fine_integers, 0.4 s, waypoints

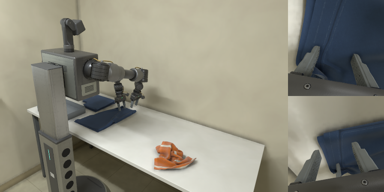R 611 -90 89, -1 23 -97, -100 -3 0, 60. L 586 30 29, 1 -23 -97, -100 -3 0, 61. Base. Camera -748 -1157 850, 76 54 -36, 59 -81 4
61080,-9038,8922,-21396,20688,2496,6002,58617,2985,2945,21351,-20682,2412,6112,0,0,0

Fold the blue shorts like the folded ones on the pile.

60874,-6870,3494,-22119,21384,1075,6002,60361,7590,2570,22099,-21416,991,5812,-7,0,0
